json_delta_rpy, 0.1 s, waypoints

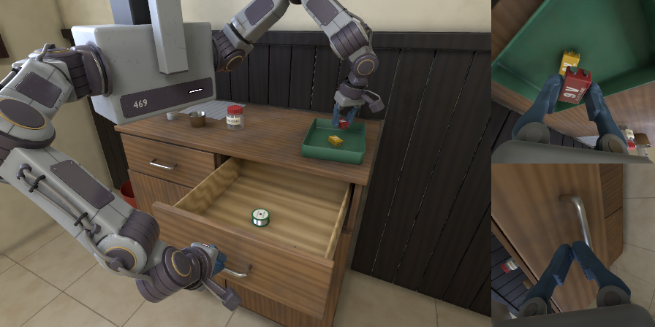R 388 -128 101, -24 73 -64, 20 -61 -76, 0. L 362 382 257, -22 13 -97, -49 -87 0, 24. Base. Camera 715 -362 548, -63 61 -48, 71 71 -2

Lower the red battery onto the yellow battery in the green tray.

{"right": {"position": {"x": 0.5, "y": -0.4, "z": 0.8}, "rotation": {"roll": -0.1, "pitch": -0.2, "yaw": -0.1}}, "left": {"position": {"x": -15.1, "y": 13.6, "z": -25.4}, "grip": 0.00}, "base": {"forward": 0.2, "left": -0.1, "turn_left": 0.0}}
